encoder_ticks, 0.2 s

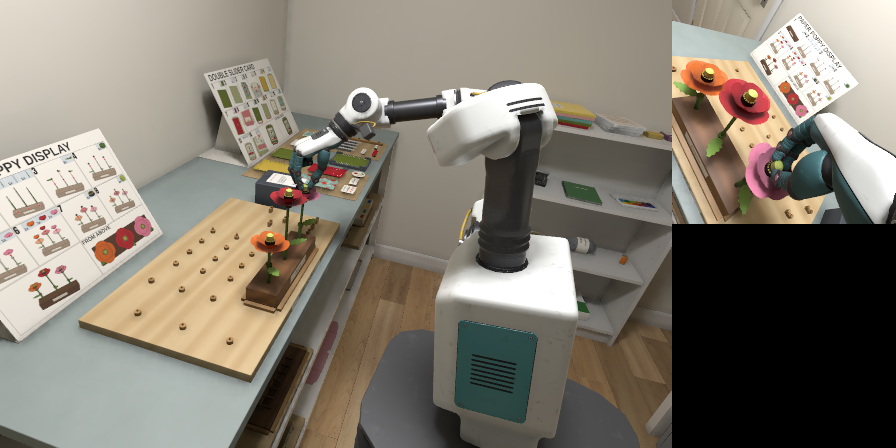R joints 5 129 104 -25 38 136, 503 -267 216, 9 5 -99, 78 62 10, 5, tips 15 36 125, 24 58 125, 7 55 125, -10 43 56, -22 42 51. Torso joints 178. Base. Camera 114 544 618, 30 -82 -49, -91 -40 11
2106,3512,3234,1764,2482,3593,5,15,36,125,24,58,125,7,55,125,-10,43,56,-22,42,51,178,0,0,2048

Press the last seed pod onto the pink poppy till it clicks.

2090,3539,3227,1787,2484,3584,0,16,41,123,23,54,124,6,55,124,-10,43,57,-21,42,52,178,0,0,2048
